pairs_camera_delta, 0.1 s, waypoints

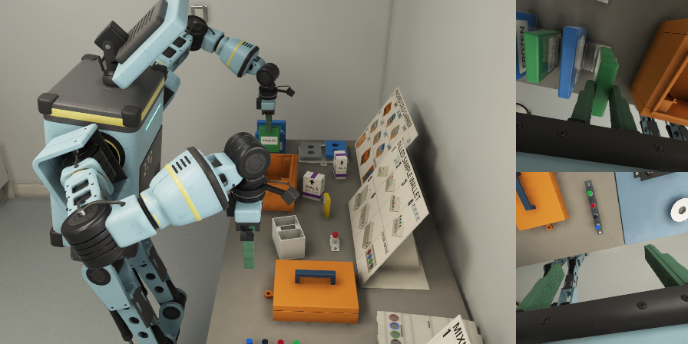R -13 147 1069, 3 86 51, -6 51 -86, 110. L 43 -174 1976, 3 86 52, -6 52 -85, 21. Base. Camera 1036, -2 -86 -51

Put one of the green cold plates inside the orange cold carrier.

R: position x=+1 y=+0 z=+0 rotation rx=+0.1 ry=-0.2 rz=+0.4 | L: position x=+0 y=-21 z=-44 rotation rx=-0.1 ry=-0.2 rz=+0.3 grip=-21 | base forward=+0 left=+0 turn_left=+0.0
